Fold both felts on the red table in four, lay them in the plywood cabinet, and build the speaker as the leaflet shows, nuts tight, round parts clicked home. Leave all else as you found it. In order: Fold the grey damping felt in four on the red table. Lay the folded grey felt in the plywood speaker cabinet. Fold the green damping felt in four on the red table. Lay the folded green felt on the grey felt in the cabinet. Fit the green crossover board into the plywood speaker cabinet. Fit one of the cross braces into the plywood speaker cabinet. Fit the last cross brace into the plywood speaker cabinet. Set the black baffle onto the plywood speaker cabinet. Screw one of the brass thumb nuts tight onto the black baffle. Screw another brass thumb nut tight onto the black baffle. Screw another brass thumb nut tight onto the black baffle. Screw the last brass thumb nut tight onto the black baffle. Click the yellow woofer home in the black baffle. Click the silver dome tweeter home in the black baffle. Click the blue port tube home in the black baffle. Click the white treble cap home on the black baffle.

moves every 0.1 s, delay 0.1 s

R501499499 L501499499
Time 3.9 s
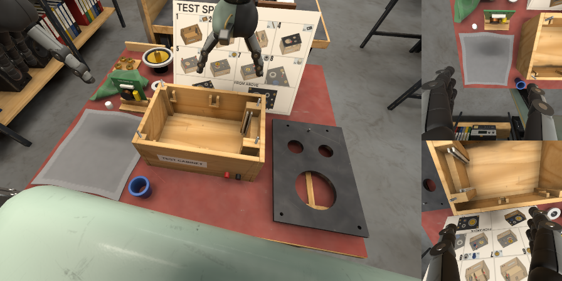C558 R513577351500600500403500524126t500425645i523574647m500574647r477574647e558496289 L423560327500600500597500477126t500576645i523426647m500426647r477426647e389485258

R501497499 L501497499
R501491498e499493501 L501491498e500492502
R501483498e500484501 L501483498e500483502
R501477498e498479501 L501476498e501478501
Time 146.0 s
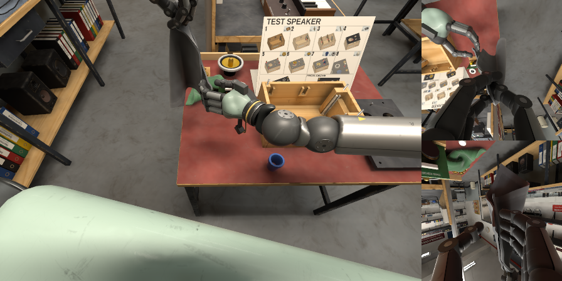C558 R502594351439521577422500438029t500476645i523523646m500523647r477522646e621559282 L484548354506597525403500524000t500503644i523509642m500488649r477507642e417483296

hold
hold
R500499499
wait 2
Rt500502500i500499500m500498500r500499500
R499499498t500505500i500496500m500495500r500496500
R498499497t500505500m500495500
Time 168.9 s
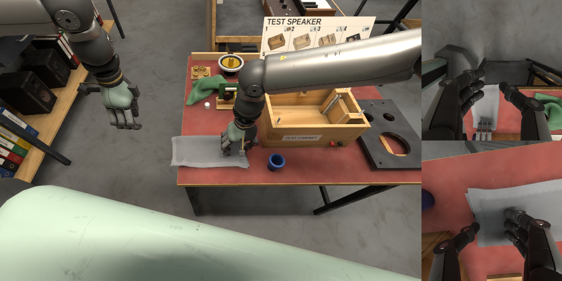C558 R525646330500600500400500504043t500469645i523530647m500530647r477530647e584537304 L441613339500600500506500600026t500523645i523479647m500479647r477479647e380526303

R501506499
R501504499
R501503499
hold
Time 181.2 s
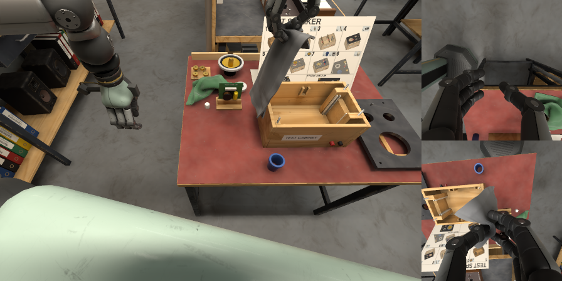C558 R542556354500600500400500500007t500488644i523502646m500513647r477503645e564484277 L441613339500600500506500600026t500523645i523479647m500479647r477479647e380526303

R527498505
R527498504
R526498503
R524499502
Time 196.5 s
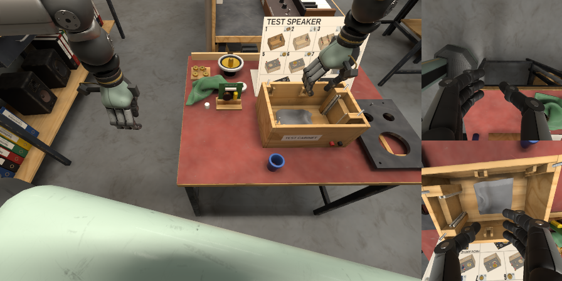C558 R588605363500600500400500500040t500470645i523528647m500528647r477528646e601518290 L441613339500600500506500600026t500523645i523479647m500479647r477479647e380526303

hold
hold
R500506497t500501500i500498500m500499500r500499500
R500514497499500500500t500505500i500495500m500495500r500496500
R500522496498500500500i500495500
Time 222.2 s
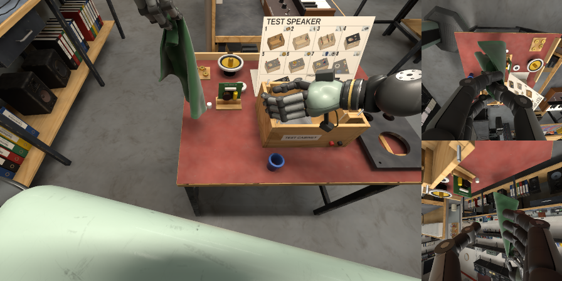C558 R541588335428550548444500417039t500471645i523528647m500528647r477528646e642541243 L479548352526596507505492600000t500503643i523510641m500488649r477505642e404491298

hold
hold
hold
hold
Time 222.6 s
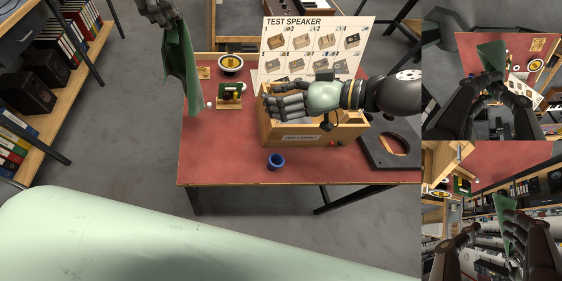C558 R541588335428550548444500417039t500471645i523528647m500528647r477528646e642541243 L479548352526596507505492600000t500503643i523510641m500488649r477505642e404491298

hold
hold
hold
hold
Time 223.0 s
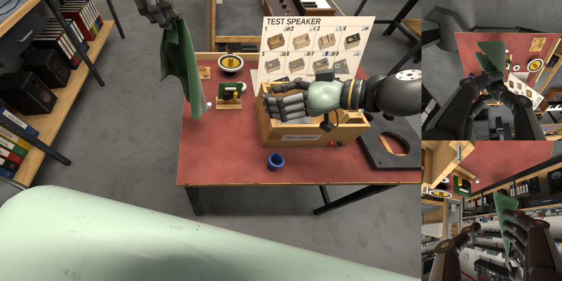C558 R541588335428550548444500417039t500471645i523528647m500528647r477528646e642541243 L479548352526596507505492600000t500503643i523510641m500488649r477505642e404491298

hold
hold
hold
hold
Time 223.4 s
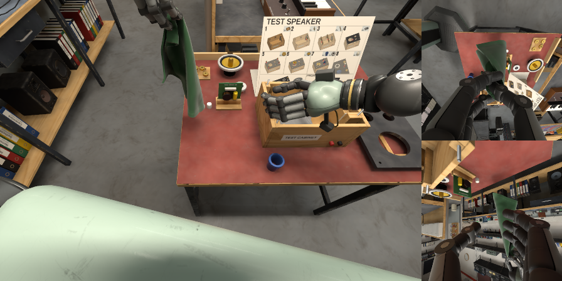C558 R541588335428550548444500417039t500471645i523528647m500528647r477528646e642541243 L479548352526596507505492600000t500503643i523510641m500488649r477505642e404491298

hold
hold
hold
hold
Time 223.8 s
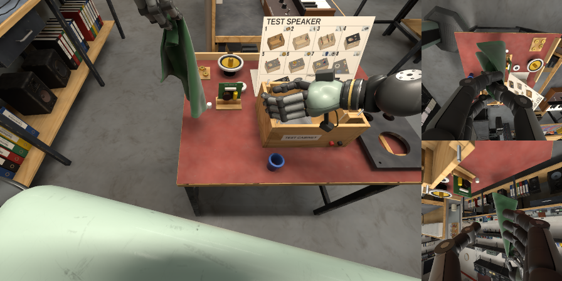C558 R541588335428550548444500417039t500471645i523528647m500528647r477528646e642541243 L479548352526596507505492600000t500503643i523510641m500488649r477505642e404491298

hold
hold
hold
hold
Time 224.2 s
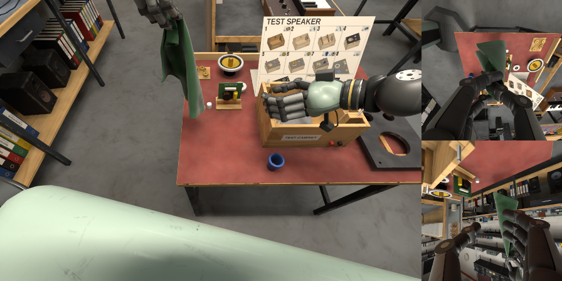C558 R541588335428550548444500417039t500471645i523528647m500528647r477528646e642541243 L479548352526596507505492600000t500503643i523510641m500488649r477505642e404491298

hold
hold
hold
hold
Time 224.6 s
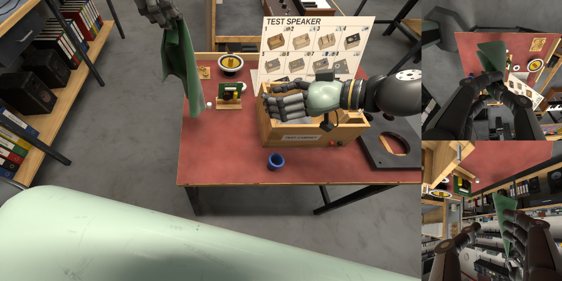C558 R541588335428550548444500417039t500471645i523528647m500528647r477528646e642541243 L479548352526596507505492600000t500503643i523510641m500488649r477505642e404491298

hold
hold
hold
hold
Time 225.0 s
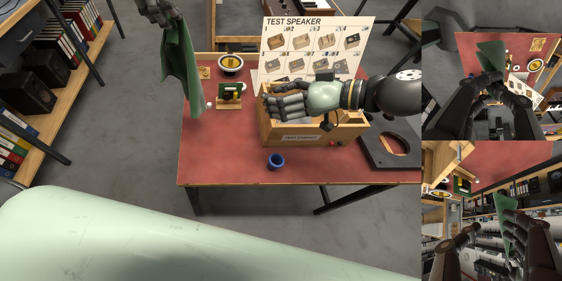C558 R541588335428550548444500417039t500471645i523528647m500528647r477528646e642541243 L479548352526596507505492600000t500503643i523510641m500488649r477505642e404491298

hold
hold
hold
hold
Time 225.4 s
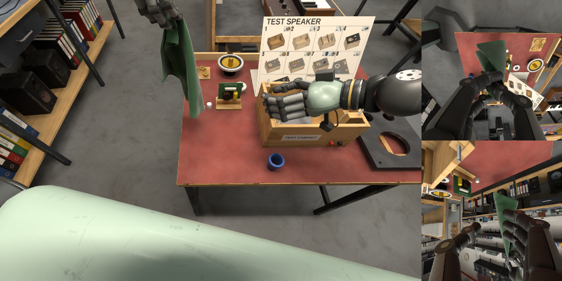C558 R541588335428550548444500417039t500471645i523528647m500528647r477528646e642541243 L479548352526596507505492600000t500503643i523510641m500488649r477505642e404491298

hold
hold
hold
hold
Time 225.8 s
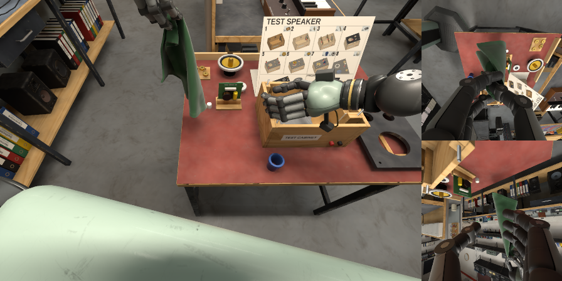C558 R541588335428550548444500417039t500471645i523528647m500528647r477528646e642541243 L479548352526596507505492600000t500503643i523510641m500488649r477505642e404491298

R497498498t500502500i500498500m500497499r500499500 L500499499500498499500
R493498498501500501500t500501500i500499500m500499499r500500501 L501500499500496499500
R489498499502501502500t500505499i500498500m500497499r500498500 L501500500500494500500
R487497499502501503500t500501500m500499500r500499500 L501500500500493500500
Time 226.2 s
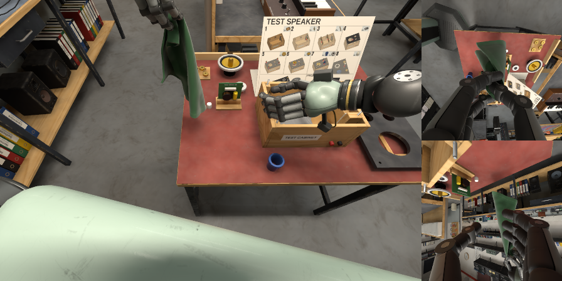C558 R539588335428549549444500417037t500472645i523527646m500526646r477527647e642541243 L479548352526596508501492600000t500503643i523510641m500488649r477505642e403492298

R486497498502501503500t500501500r500498499e497497508 L502500500501492500500
R486498498502501502500t500507498i500496499m500496499r500495499e497498509 L502501500501491500500
R486497498502501502500t500501500i500499500m500499500r500499500e498503509 L502500500500492500500
R486497498502502503500t500503500i500499500m500499500r500499500e497502509 L502500500500492500500
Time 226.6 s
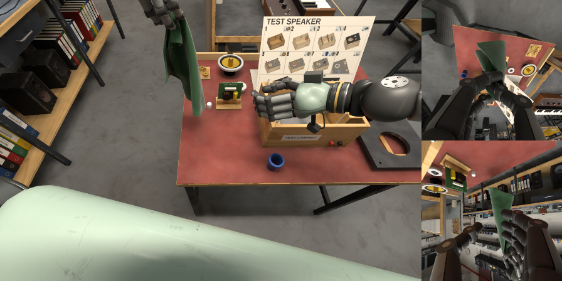C558 R533587335427545551443500418030t500476644i523524646m500524646r477524646e641541246 L480548353525596511488491599000t500503643i523510641m500488649r477505642e404492299

R486497499502502503500t500508498i500496499m500496499r500496499 L503501500500492500500
R486497498502501503500t500499501i500499501m500500501r500500501 L502501500500491500500
R486497498503501503500i500500501m500501501r500501501 L502500500500491500500
R486498499503501503500 L502500500500492500500
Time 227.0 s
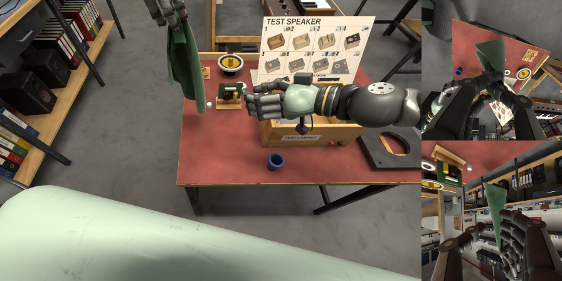C558 R527586335426540554441500419027t500478644i523523646m500523646r477523646e640541250 L481549354523596514476492597000t500503643i523510641m500488649r477505642e405492299

R486497499502501503500 L502500500501492500500e504497499
R486498498502501502500 L502501500501491500500
R486497498502502502500 L502500500500491500500e505494497
R486497498502502503500 L502500500500492499500
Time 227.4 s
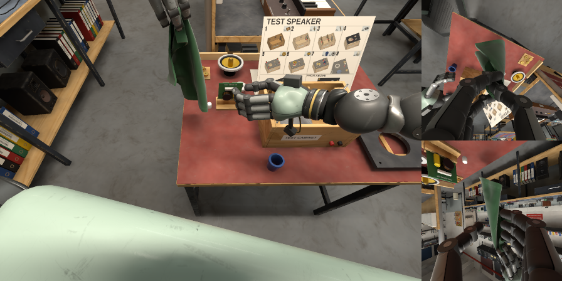C558 R521585334426535557440501420031t500475645i523524647m500524647r477524647e639543254 L482550354521596517463491593000t500503643i523510641m500488649r477505642e406491299

R486497498502501503500 L502500500500492500500
R486498498502501502500 L502501500500492500500e506497500
R486498499502501502500 L503501500500491500500
R486497498502501503500 L503500500501491500500
